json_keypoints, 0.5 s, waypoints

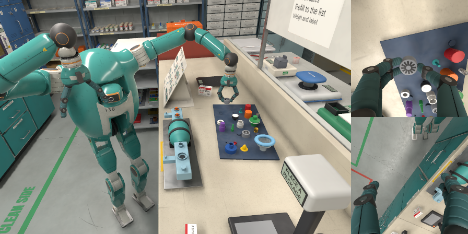R 384 -214 325, 0 0 -100, 0 100 0, 126, tips 0 -75 146, 12 74 147, -12 74 147. L 429 544 78, -1 0 -100, 86 51 -1, 29, tips 0 23 145, 12 -23 147, -12 -23 146. Base. Camera 1110 -392 694, -66 52 -54, 65 76 -5
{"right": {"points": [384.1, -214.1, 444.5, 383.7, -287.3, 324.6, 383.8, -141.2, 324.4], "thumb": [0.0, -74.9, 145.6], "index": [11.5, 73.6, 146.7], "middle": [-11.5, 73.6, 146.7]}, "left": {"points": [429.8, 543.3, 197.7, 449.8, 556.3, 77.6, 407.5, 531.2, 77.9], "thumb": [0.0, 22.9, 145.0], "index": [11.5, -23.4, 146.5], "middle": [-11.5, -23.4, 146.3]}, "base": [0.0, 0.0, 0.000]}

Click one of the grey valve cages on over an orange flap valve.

{"right": {"points": [384.3, -213.8, 444.3, 383.9, -287.0, 324.4, 384.0, -140.9, 324.3]}, "left": {"points": [365.6, 357.3, 249.9, 379.6, 366.8, 129.8, 349.7, 349.3, 130.0], "thumb": [0.0, 7.5, 139.6], "index": [11.5, -9.7, 142.5], "middle": [-11.5, -10.6, 142.4]}}
